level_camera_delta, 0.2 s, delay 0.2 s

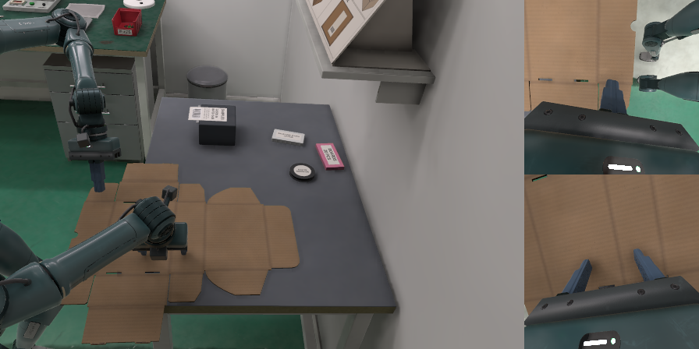R -158 761 655, -4 90 43, 100 0 9, 76. L -344 737 826, 10 91 -40, -98 15 10, 0. Base. Camera 1605, 5 63 78, 100 -8 0

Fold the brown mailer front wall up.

R500518501500501500500 L443535478474450514501 B500500500
